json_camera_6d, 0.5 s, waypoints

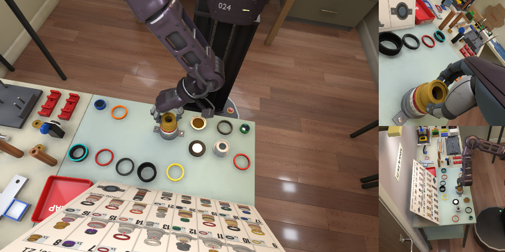R -62 -22 603, -7 45 89, -99 5 -10, 35, tips 14 14 104, 20 63 105, 5 62 105, -9 36 47, -18 35 42. Base. Camera 621, 8 -45 -89
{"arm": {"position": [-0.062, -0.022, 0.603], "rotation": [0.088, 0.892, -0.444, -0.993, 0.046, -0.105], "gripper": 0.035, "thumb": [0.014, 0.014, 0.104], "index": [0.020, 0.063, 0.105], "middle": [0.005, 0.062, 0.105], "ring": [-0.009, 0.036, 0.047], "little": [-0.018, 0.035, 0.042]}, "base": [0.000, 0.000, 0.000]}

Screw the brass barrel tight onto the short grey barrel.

{"arm": {"position": [-0.062, -0.022, 0.603], "rotation": [0.166, 0.886, -0.433, -0.984, 0.117, -0.137], "gripper": 0.048, "thumb": [0.014, 0.007, 0.105], "index": [0.021, 0.070, 0.105], "middle": [0.005, 0.071, 0.105], "ring": [-0.009, 0.036, 0.048], "little": [-0.018, 0.034, 0.043]}, "base": [0.000, 0.000, 0.000]}
